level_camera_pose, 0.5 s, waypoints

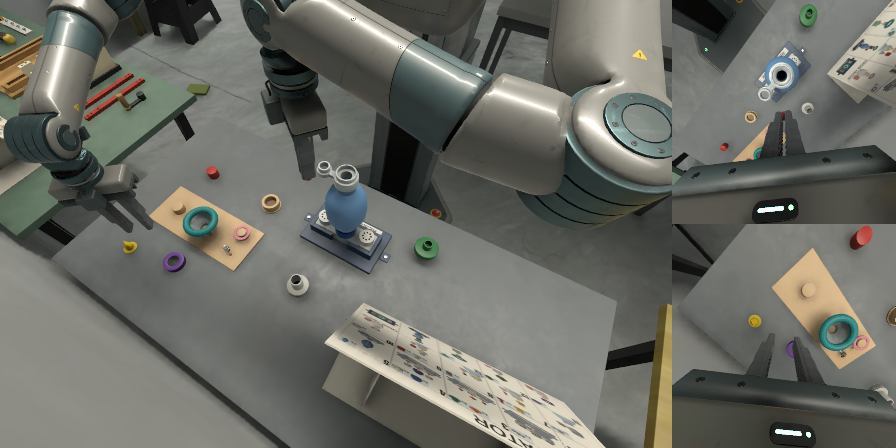R -459 607 371, 1 100 0, 99 -1 16, 34. L -61 431 373, 0 100 -1, 34 -1 -94, 6. Base. Camera 713, -2 86 52, 100 2 0
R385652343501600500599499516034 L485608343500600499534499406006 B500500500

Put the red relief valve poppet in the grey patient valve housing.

R366665342500600500600500503034 L491607355500600500547500412000 B499499499
